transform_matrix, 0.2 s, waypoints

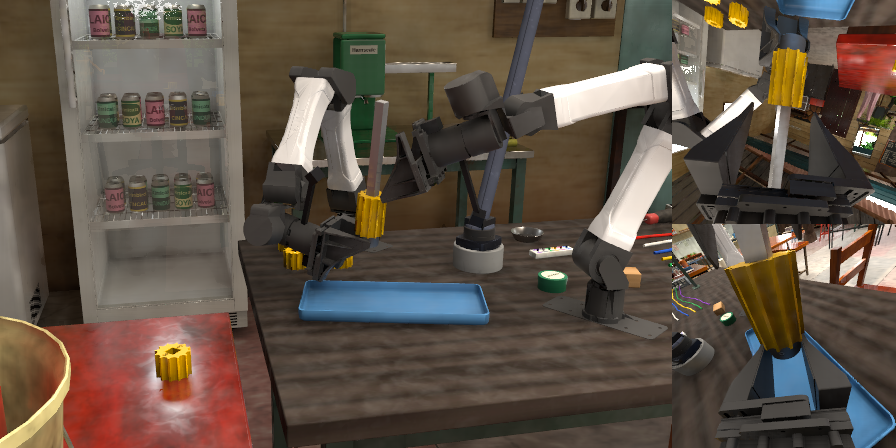R 314 -13 106, -30 93 -22, 95 29 -6, 37. L 300 28 195, 38 -84 -37, 91 42 -2, 75. Camera 1232 821 509, -68 -68 -29, -71 71 0
right matrix: -0.004 0.954 -0.301 0.314 0.228 0.294 0.928 -0.013 0.974 -0.065 -0.219 0.106; gripper: 0.037
left matrix: -0.176 0.907 0.382 0.300 0.332 0.420 -0.844 0.028 -0.927 -0.021 -0.375 0.195; gripper: 0.075

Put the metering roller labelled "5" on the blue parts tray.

right gripper: 0.027
left matrix: -0.176 0.907 0.382 0.301 0.332 0.420 -0.844 0.027 -0.927 -0.021 -0.375 0.194
